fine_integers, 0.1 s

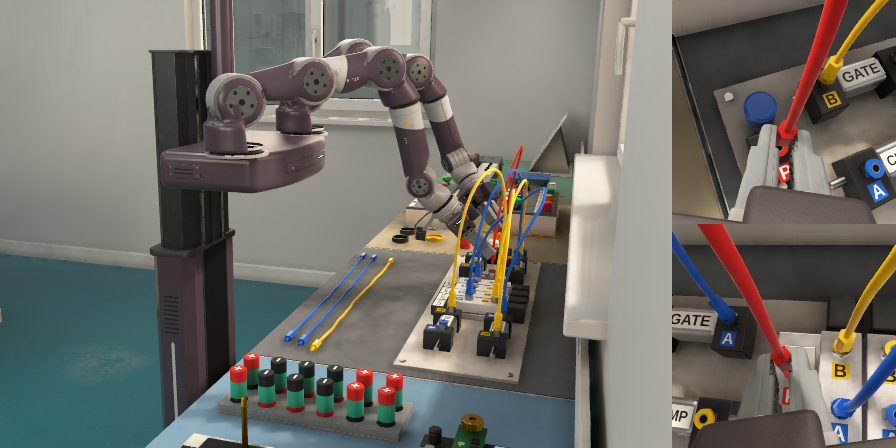R 544 114 105, 68 18 -71, 25 -97 0, 12. L 546 368 104, 61 -36 -71, -50 -86 1, 12. Base. Camera 715 -1543 559, -30 92 -23, 95 31 0
54377,11439,10515,-27954,-3570,-11448,1246,54591,36845,10421,26299,-7070,10900,1245,0,0,0

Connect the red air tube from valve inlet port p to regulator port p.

54409,11281,10153,-27927,-3545,-11417,45,54619,36841,10133,26296,-7078,10904,45,20,4,0
